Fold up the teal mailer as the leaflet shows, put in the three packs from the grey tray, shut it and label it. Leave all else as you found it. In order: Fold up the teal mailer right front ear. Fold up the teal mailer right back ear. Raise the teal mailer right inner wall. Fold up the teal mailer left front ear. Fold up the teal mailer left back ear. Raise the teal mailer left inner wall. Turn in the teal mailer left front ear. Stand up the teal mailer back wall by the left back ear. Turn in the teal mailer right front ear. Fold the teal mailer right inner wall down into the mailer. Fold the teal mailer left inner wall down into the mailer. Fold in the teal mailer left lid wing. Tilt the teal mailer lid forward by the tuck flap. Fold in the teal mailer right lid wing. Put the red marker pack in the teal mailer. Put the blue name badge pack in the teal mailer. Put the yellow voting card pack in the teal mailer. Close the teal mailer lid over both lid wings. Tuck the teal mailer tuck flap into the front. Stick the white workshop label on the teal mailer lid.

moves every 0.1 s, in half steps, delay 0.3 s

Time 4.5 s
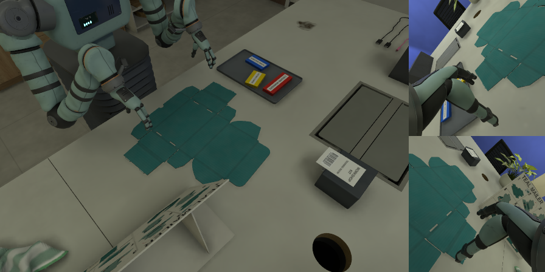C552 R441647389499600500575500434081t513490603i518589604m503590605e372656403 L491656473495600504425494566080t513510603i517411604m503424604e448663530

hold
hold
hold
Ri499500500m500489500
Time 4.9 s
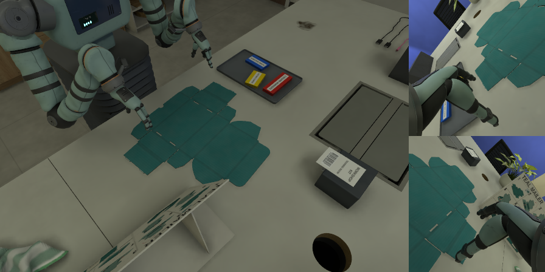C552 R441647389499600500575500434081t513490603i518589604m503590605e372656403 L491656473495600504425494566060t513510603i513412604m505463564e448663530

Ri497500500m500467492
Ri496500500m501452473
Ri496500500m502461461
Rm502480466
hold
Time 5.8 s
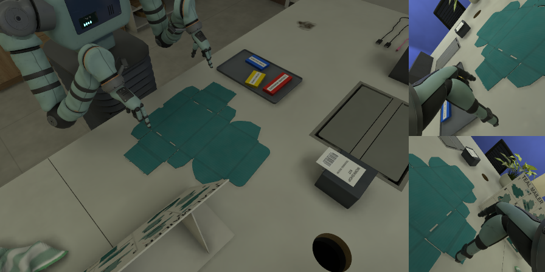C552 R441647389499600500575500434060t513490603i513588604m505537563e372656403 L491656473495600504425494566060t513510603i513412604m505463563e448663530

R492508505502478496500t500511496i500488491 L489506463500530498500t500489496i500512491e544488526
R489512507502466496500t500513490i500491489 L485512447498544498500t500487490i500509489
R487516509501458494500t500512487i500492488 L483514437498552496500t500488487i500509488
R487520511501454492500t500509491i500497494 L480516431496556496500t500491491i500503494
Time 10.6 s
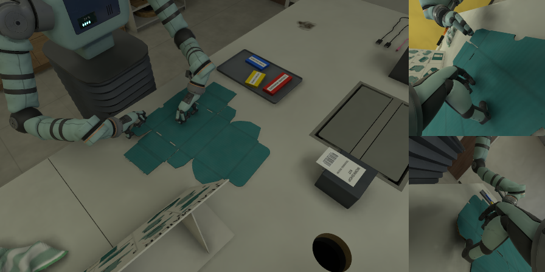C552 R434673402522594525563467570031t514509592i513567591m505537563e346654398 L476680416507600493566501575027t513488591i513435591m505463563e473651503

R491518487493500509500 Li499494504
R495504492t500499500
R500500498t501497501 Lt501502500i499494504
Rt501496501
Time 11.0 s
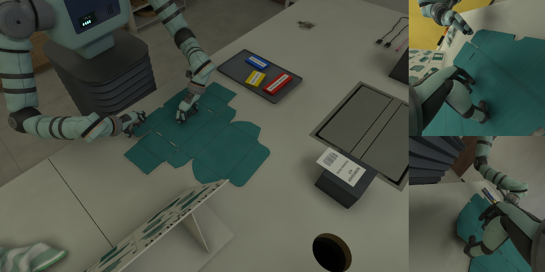C552 R432674401517596520564474572024t512515589i513567591m505537563e346653397 L476681416506600493566501575026t513487590i513433591m505463563e473651503

R502502500
R500518500496500502500
R502534504494500505500 Lt501502501i499493505
R509524509496500504500 Lt501503501
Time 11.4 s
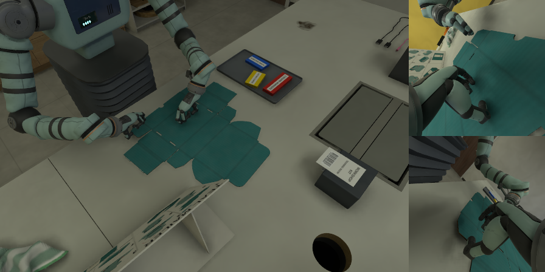C552 R432675401517597520564474572027t513512590i513567591m505537563e346653397 L476681416506600493566501575026t513487590i513434591m505463563e473651503

R511506511 Li498492505
R509492507506500495500
R504484502511500489500
R502474500515500487500 Li498491505
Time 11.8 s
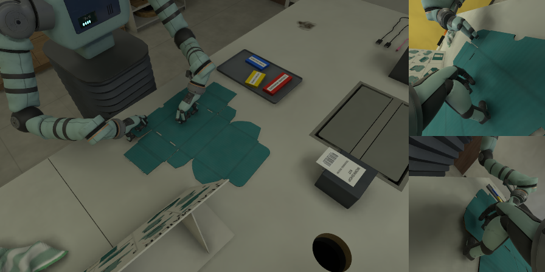C552 R433680402515597517565478573028t513512590i513567591m505537563e347654398 L476681416507600493566501575026t513488590i513434591m505463563e473651503

R504466502517500486500e497506508 Lt501503501
R509462507511500491500 Li498490505
R515460515506500495500 Li498490504
R522462522498500502500 Li498489504
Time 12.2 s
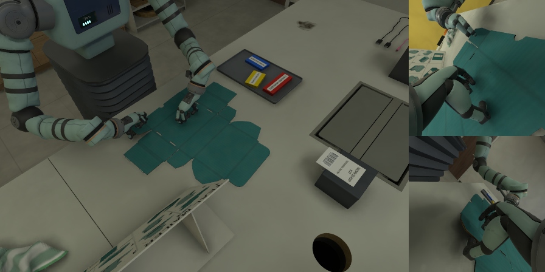C552 R434674403524593527562464570028t513512590i513567591m505537563e346655400 L476680416507600493566501575026t513488590i513434591m505463563e473651503

R529468530493500507500 Lt501504500
R535480537491500509500t500500501 Li498489504
R540492543491500509500e542504502
R540508543491500509500e543508512 Li498488504
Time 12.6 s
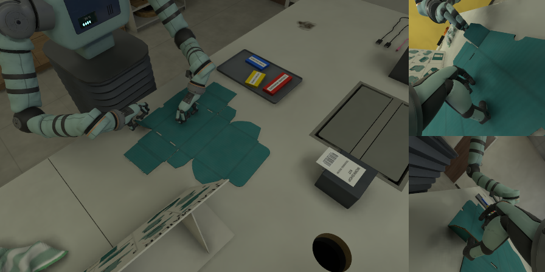C552 R438667408523594526562465570028t513511590i513567591m505537563e350654397 L476680416507600493566501575026t513488591i513434591m505463563e473651503

R538520543491500509500e540510519
R533532537493500507500
R529540530t500500499 Lt502505501i498487504
R520542518498502500500
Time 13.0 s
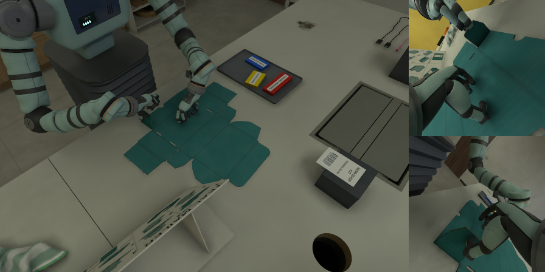C552 R447668417516597519565475572028t513511591i513567591m505537563e359655399 L476680416507600493566501575026t513488590i513434591m505463563e473651503

R511540511
R505524506500500500500 Lt502506500i498487504
R502506500
R502494498
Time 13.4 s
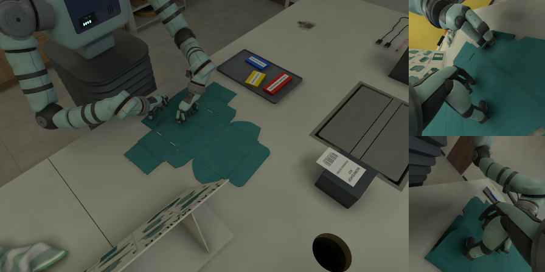C552 R451677422515597517565477572028t513511590i513567591m505537563e362658405 L476680416507600493566501575026t513487591i513434591m505463563e473651503

R500480498 Lt502507500i498486504
R499452494e506490479
R499432486e513482465
R507436459e518474452 Li498485504
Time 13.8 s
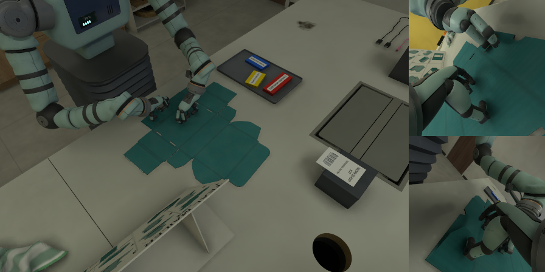C552 R451676422515597517565478572028t513511590i513567591m505537563e362657404 L476680416507600493566501575026t513487591i513434591m505463563e473651503

R516454430e522468450
R523478414e524468456 Lt503508500
R528496405e527470464
R528502403e529470467
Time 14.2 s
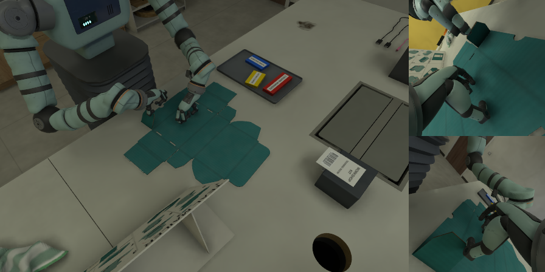C552 R452663413515597517565477572028t513511590i513567591m505537563e366652394 L476680416507600493566501575026t513487591i513434591m505463563e473651503

R528504403e531468469 Li498484503
R528514405e536470475 Lt503508499
R528526409e541472482
R525540418e543476490 Lt502506500i499493503
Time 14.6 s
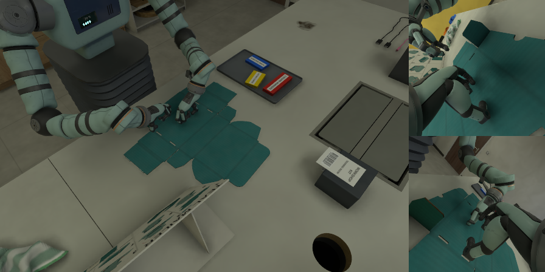C552 R458663392515597518565477572028t513511590i513567591m505537563e372645386 L476680416507600493567501575027t513488591i513433591m505463563e473650503

R524550428 Lt501500500i500503501m500500499
R519546444 Lt500495499i501508499m500500497
R513538463 Lt501491499i502512498
R509530483494500503500 Lt500492499i501510499m500500497
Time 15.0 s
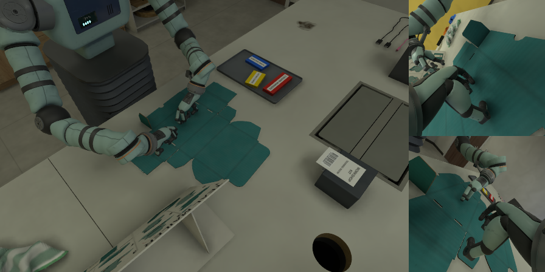C552 R463671374515597518565476572028t513511590i513567591m505537563e382639383 L476680416507600493566500575028t513488591i513432591m505463563e473650503

R506526499492500505500 Lt500495500i500503501m500500497
R504520504494500505500 Lt500498501i499497502
R505514506 Lt501500501i499495502m500500497
R509508509 Lt501501501i499495502
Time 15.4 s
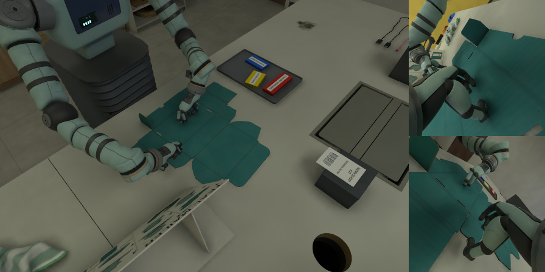C552 R465678369513598516565480573028t513511590i513567591m505537563e387636384 L477681417508600494566499575020t513485589i514441589m505463559e473651503

R513502515 Lt500502501i499494502
R509496511504500498500 Lt500503501m500500501
R505492506507500493500 Lm500500502
R504486504509500491500t500503499 Lt500503501i499495502
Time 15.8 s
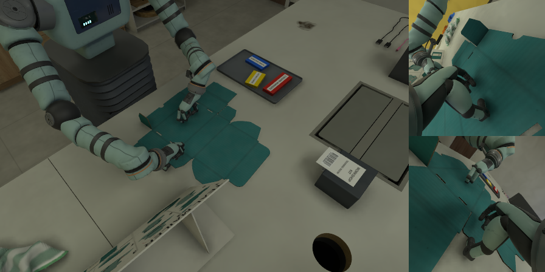C552 R467680371512598514565481573029t513510591i513567591m505537563e389636385 L477681417508600494566499575020t513484589i514440589m505463556e474650503

R504480504513500489500 Lm500500502
R505476506513500489500t500504499 L500522502m500500502
R507474509511500491500 Lm500500502
R511472513507500493500t500505499 Lm500500502
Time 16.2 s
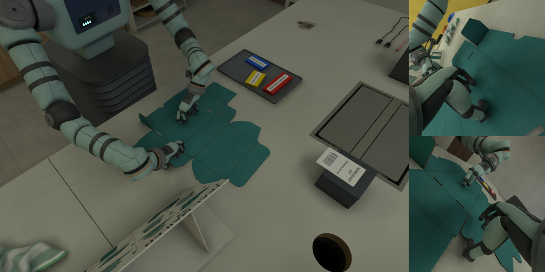C552 R467677371518596521564472572030t513509591i513567591m505537563e388637385 L476681417508600495566499575022t513486590i514438589m505463558e474650503

R513478513502500498500
R500500502495500506500t500505498
R489520487489500511500 Li499496502
R489518487493500509500t500504499
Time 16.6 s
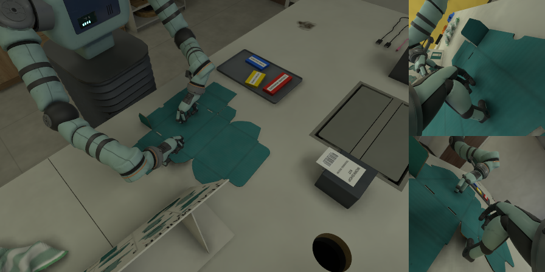C552 R468671372523594525563467570029t513510591i513567591m505537563e387637384 L476681416508600495566499575023t513486590i514438589m505463560e474650503

Rt500499500
Rt500498501
Rt500497501 Lm500500501
hold
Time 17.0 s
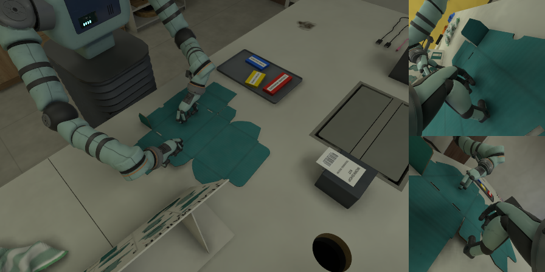C552 R466674370517597520565474572025t513514590i513567591m505537563e387636383 L476681417508600494566499575023t513486589i514437589m505463561e473650503

hold
R500502500
hold
hold
hold
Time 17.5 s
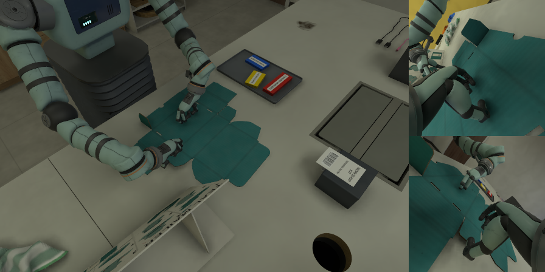C552 R466674370517597520565474572028t513512591i513567591m505537563e386636383 L476681417508600494566499575023t513486589i514437589m505463562e473650503

R500522500496498502500
R502538502494498505500
R509526507
R513506511
R507496507506500495500
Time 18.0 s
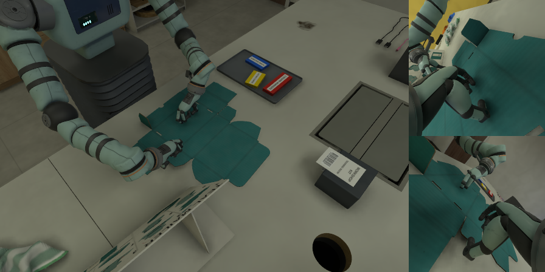C552 R466678371516597518564476573028t513511591i513567591m505537563e388637384 L476681417508600494566499575023t513486589i514437589m505463562e473650503

R502486502511500489500
R502474500515500487500
R504466504515500487500
R509462509511500491500
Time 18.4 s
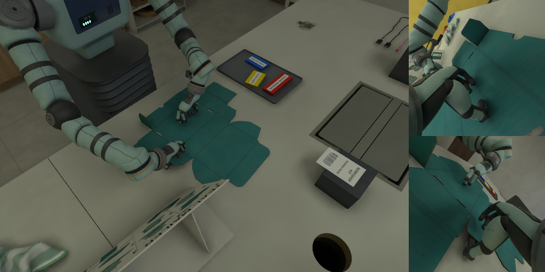C552 R468679372518596520564473572028t513511591i513567591m505537563e388637385 L476681417508600494566499575022t513486589i514437589m505463562e473650503

R513460515506500495500
R520462522500500502500
R529470530495500506500
R535480537491500509500
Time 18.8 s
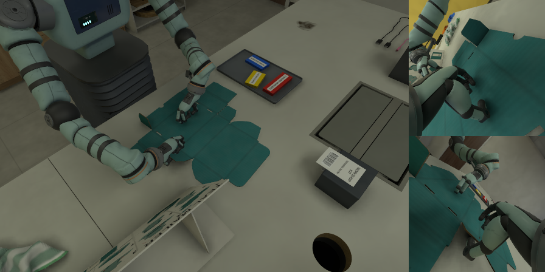C552 R469671374525593528561462569028t513511591i513567591m505537563e388637385 L476681417508600494566499575023t513486589i514437589m505463562e473650503

R538492543489500509500
R538508543489500509500
R540522541491500509500
R533534537495500506500
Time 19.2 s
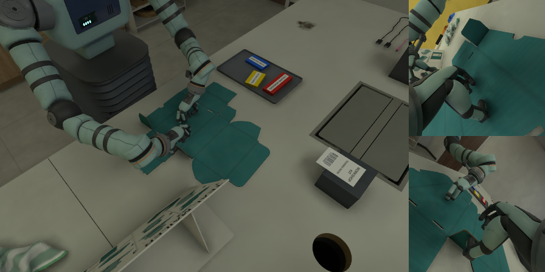C552 R475666381521595524563469571028t513511591i513567591m505537563e391636386 L476681417508600494566499575022t513486589i514437589m505463562e473650503

R527540530496500502500
R520542520
R511540511
R504524504
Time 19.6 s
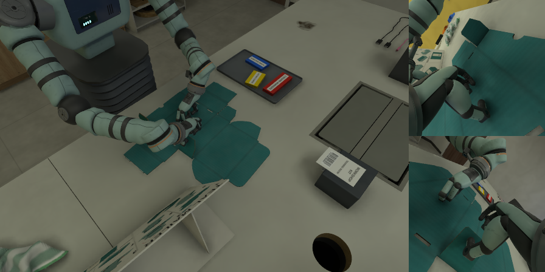C552 R483672390515597518565477573028t513511591i513567591m505537563e398636391 L476681417508600494566499575022t513485589i514437589m505463562e473650503

Rt500501500
R500498500500500502500
R500482500
R498454496
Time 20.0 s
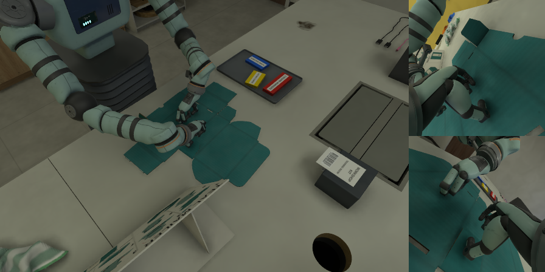C552 R485677392515597517565477573028t513512590i513567591m505537563e399636393 L476681417508600494566499575023t512486589i514437589m505463562e473650503

R489434493
R466438481t500499500
R443452469
R424474462
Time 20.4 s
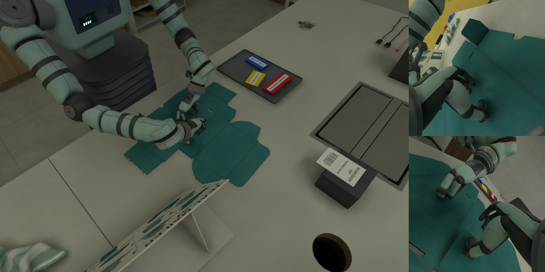C552 R485671391515598517565478573027t513512590i513567591m505537563e398636390 L476681417508600494566499575022t512485589i514437589m505463562e473650503

R414494459502500500500
R412506457e426520482
R412514457e429518488
R414524459
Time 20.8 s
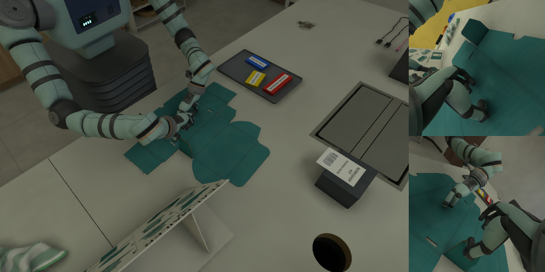C552 R471662385515598516565478573028t513511590i513567591m505537563e383639384 L476681417508600494566499575022t512485589i514437589m505463562e473650503

R418534461
R423542465
R429546468
R446538475
